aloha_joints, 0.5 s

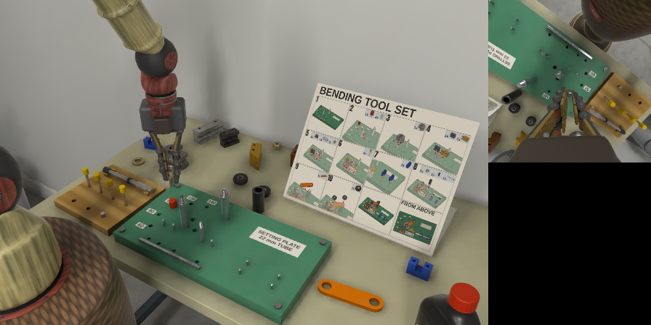R joints -17 -1 34 116 2 31 143, 414 126 158, -1 1 -100, -80 60 2, 10. Torso joints 271. Base. Camera -3 -655 754, 53 65 -55, 76 -65 -3
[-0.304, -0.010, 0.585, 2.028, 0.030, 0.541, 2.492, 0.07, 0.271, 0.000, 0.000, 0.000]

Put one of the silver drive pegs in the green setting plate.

[-0.214, 0.121, 0.662, 1.956, -0.004, 0.396, 2.703, 0.00, 0.271, 0.000, 0.000, 0.000]
